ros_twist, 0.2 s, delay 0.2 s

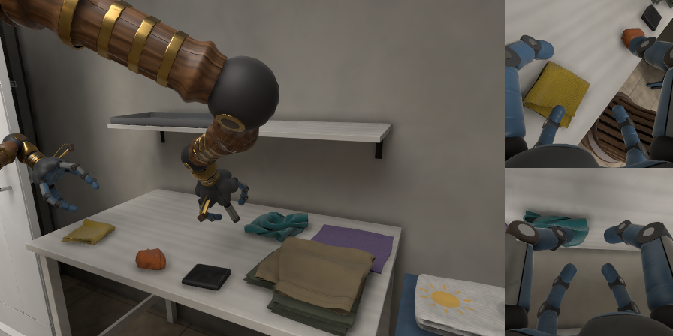R 722 -272 140, 64 8 -77, 45 77 46, 66, tips 0 -43 179, 43 0 179, 0 43 179, -43 0 179. L 562 251 167, 26 -71 -65, 2 -67 74, 137, tips 0 83 179, 75 0 179, 0 -74 179, -73 0 179. Base. Camera -153 -836 545, 85 46 -25, 47 -88 -3

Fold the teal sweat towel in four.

right_twist: {linear: {x: 0.033, y: -0.008, z: -0.019}, angular: {x: 0.00, y: 0.05, z: -0.04}}
right_gripper: {position: 0.066}
right_thumb: {thumb_x: 0.000, thumb_y: 0.000, thumb_z: 0.000}
right_index: {index_x: 0.000, index_y: 0.000, index_z: 0.000}
right_middle: {middle_x: 0.000, middle_y: 0.000, middle_z: 0.000}
right_ring: {ring_x: 0.000, ring_y: 0.000, ring_z: 0.000}
left_twist: {linear: {x: -0.012, y: -0.036, z: 0.045}, angular: {x: -0.14, y: -0.23, z: -0.11}}
left_gripper: {position: 0.106}
left_thumb: {thumb_x: 0.000, thumb_y: -0.030, thumb_z: 0.000}
left_index: {index_x: -0.034, index_y: 0.000, index_z: 0.000}
left_middle: {middle_x: 0.000, middle_y: 0.035, middle_z: 0.000}
left_ring: {ring_x: 0.036, ring_y: 0.000, ring_z: 0.000}
cmd_vel: {linear: {x: 0.000, y: 0.000}, angular: {z: 0.00}}
